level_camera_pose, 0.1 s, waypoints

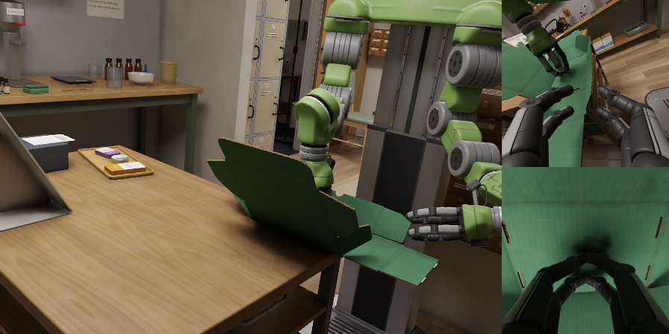R 166 401 913, 5 100 -4, 79 -7 -61, 0, tips 19 -3 145, 18 6 146, -18 4 146, -18 -5 145. L 394 373 880, -85 34 41, 53 47 70, 36, tips 19 26 147, 18 -26 147, -18 -26 147, -18 26 147. Base. Camera 1277, 3 30 96, 100 -9 0
R541600478505600496579493439000t500500500i500500500m500500500r500500500 L599593470415534541553547570036t500500500i500500500m500500500r500500500 B500500500

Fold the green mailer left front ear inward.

R541605479506600496579493439000t500522487i500466479m500468479r500530480 L591593471420533550560546565029t500496499i500505499m500506499r500494499
